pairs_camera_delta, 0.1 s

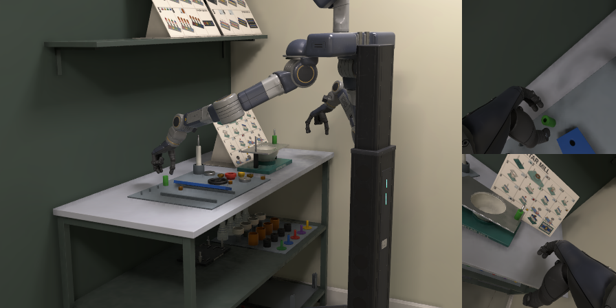R 412 -108 2968, 1 98 20, -79 -11 60, 84, tips 15 -3 124, 23 96 125, 7 96 125, -10 40 66, -22 39 60. L -270 68 2559, 2 98 20, 85 9 -53, 42, tips 15 -18 124, 24 -75 125, 6 -75 125, -10 -40 66, -21 -39 59. Base. Camera 644, -1 -98 -20

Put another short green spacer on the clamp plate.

R: position x=+0 y=+0 z=+0 grip=+1 thumb thumb_x=+0 thumb_y=-1 thumb_z=+0 index index_x=+0 index_y=+1 index_z=+0 middle middle_x=+0 middle_y=+0 middle_z=+0 ring ring_x=+0 ring_y=+0 ring_z=+0 little little_x=+0 little_y=+0 little_z=+0 | L: position x=+0 y=+13 z=+3 rotation rx=+0.0 ry=-0.6 rz=+0.4 grip=-7 thumb thumb_x=+0 thumb_y=-4 thumb_z=+0 index index_x=+0 index_y=+5 index_z=+0 middle middle_x=+0 middle_y=+5 middle_z=+0 ring ring_x=+0 ring_y=-1 ring_z=-1 little little_x=+0 little_y=+0 little_z=+0
